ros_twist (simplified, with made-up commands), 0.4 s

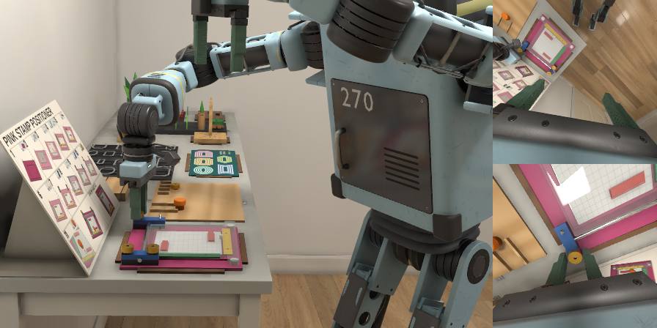R 442 -351 867, 0 0 -100, 67 74 0, 30. L 430 -43 1228, 0 0 -100, 0 100 0, 110. Base. Camera 978 879 1325, -54 -81 -25, -84 55 4

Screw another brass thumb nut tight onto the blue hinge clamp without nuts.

right_twist: {linear: {x: 0.000, y: 0.000, z: 0.001}, angular: {x: 0.00, y: 0.00, z: 2.14}}
right_gripper: {position: 0.030}
left_twist: {linear: {x: 0.000, y: 0.000, z: 0.000}, angular: {x: 0.00, y: 0.00, z: 0.00}}
left_gripper: {position: 0.110}
cmd_vel: {linear: {x: 0.000, y: 0.000}, angular: {z: 0.000}}
